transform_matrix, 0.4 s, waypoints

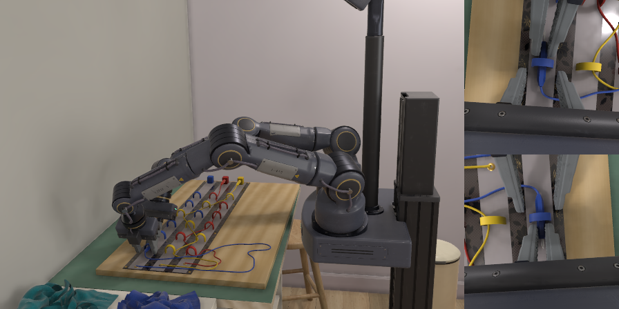R 613 216 842, 7 47 -88, 100 -2 7, 10. L 614 261 841, -1 -49 -87, -100 2 0, 41. Base. Camera 64 1595 1478, 20 -95 -25, -98 -20 -3
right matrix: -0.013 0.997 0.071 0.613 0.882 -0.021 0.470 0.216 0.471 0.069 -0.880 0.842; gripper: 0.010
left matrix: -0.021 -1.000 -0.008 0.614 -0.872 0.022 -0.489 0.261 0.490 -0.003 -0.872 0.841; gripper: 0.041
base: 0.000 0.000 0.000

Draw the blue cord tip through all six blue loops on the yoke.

right matrix: -0.013 0.997 0.070 0.612 0.882 -0.021 0.471 0.187 0.471 0.068 -0.880 0.841; gripper: 0.001
left matrix: -0.022 -1.000 -0.006 0.613 -0.906 0.022 -0.423 0.233 0.423 -0.004 -0.906 0.845
